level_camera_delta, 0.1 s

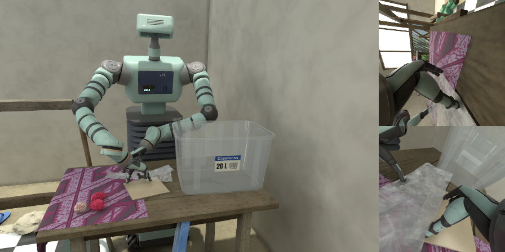R -201 483 977, -7 97 25, 97 0 24, 57, tips 12 -9 104, 13 86 105, 6 37 62. L -251 495 1098, 5 80 -60, 99 4 15, 76, tips 13 5 104, 17 -84 106, 4 -84 106. Camera 1109, 0 24 97, 100 -2 0

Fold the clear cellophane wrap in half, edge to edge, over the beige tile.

R499500502500500500501t500500500i500503499m500500500 L500500500500500500501t500500499i500496499m500500500
